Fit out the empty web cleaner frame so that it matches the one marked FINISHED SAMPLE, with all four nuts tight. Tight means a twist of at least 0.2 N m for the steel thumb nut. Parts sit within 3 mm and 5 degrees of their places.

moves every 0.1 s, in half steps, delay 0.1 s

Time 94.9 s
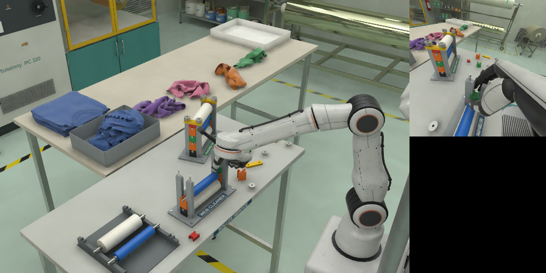C533 R516748581467590528562498578034t522539677i534594678m509594678r486557592l469556584e618660523

R501408502
R506386508
R523394531502498499500
R542424560502496499500
R557484583504494499500
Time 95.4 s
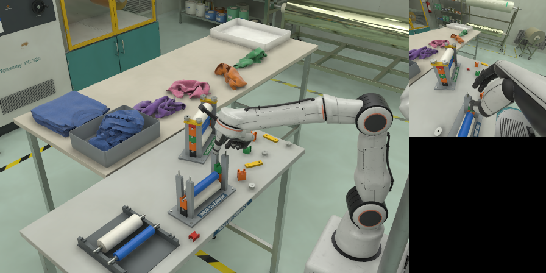C533 R518725583467590528561498579036t522537677i534595678m509595678r486557594l470555585e624659523

R565538593505494497500
R565570591505494497500
R565576591507494498500
R566578589507494498500
R564578587507494498500
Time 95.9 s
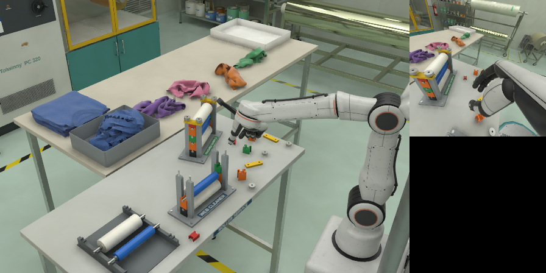C533 R534733607467590529556494583036t522537677i534595678m509595678r486557594l470555585e634658523

R564578587507496498500
R563578584507496498500
R555568574507496498500
R548558562505498497500
R534540544504498499500
